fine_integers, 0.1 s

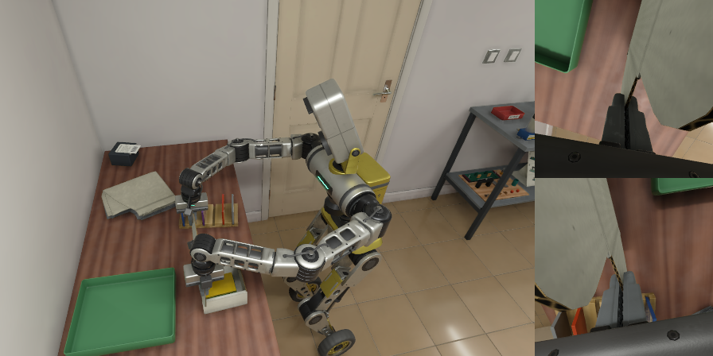R 579 -127 197, 7 -1 -100, 99 -11 7, 2. L 610 174 197, 7 -1 -100, -99 7 -7, 2. Base. Camera 682 787 1159, -31 -70 -64, -93 38 3
57925,-12692,19690,23035,20530,763,219,60999,17434,19685,-21063,22667,-816,194,0,0,0

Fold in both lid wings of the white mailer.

57643,-12670,19691,23790,19748,876,28,60639,17396,19685,-21829,21906,-790,1,-2,-1,0
